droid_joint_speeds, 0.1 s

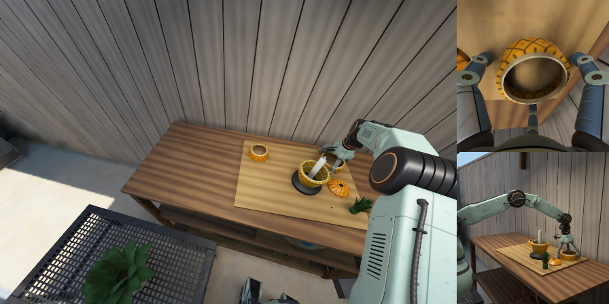R joints 7 55 56 1 52 1, 691 -90 40, 19 -3 -98, 97 -13 19, 134, tips 0 -76 146, 65 37 147, -65 37 147. Torso joints 285. Base. Camera 44 238 672, 61 24 -76, 37 -93 0

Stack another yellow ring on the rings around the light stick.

[0.00, 0.01, -0.03, 0.00, 0.02, 0.01, 0.27, 0.000, 0.000, 0.000, -0.016, -0.011, 0.001, 0.025, -0.009, 0.002, 0.000, 0.000, 0.000, 0.00]
